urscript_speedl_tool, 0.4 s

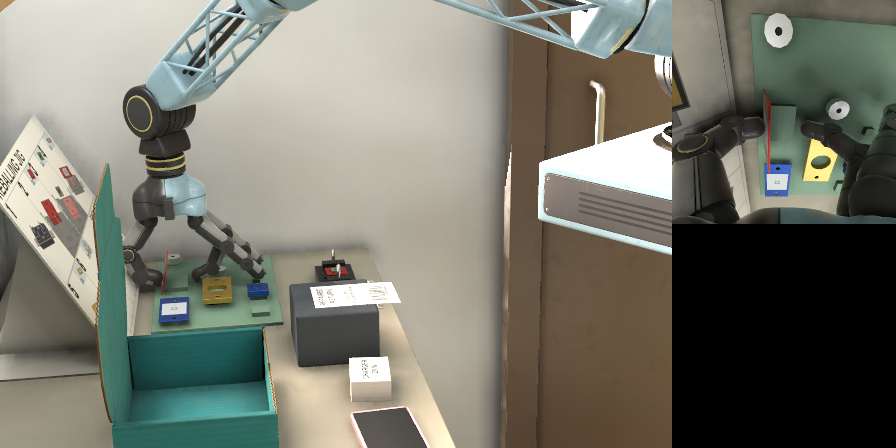R -266 627 1649, 3 100 0, 99 -3 13, 43, tips 0 -35 159, 30 124 157, 0 31 160, -30 124 157. Camera 642, -1 31 95, 100 3 0

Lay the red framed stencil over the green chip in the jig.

speedl(in_tool([0.000, 0.004, -0.005, 0.00, 0.00, 0.00]), a=5)
rq_move(191)
set_thumb([0.000, 0.002, -0.002])
set_index([0.000, 0.000, 0.000])
set_middle([0.000, 0.000, 0.000])
set_ring([0.000, 0.000, 0.000])
